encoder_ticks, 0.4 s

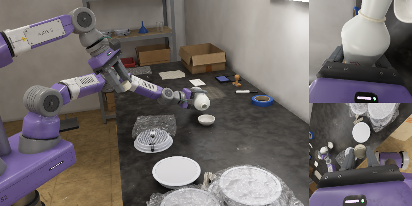R joints -29 46 46 67 -49 75 -111, 421 225 400, 30 30 -91, 9 -95 -29, 35. L joints -91 -68 -131 54 -6 -20 37, 341 884 77, 47 83 -31, -22 -22 -95, 80. Torso joints 214. Camera 1027 -397 699, -57 72 -40, 80 59 -8
1724,2576,2570,2805,1488,2906,785,35,1011,1277,561,2667,1978,1822,2464,80,214

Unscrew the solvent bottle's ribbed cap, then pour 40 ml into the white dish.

1724,2575,2569,2806,1488,2905,785,26,1012,1276,572,2663,1995,1829,2425,74,214
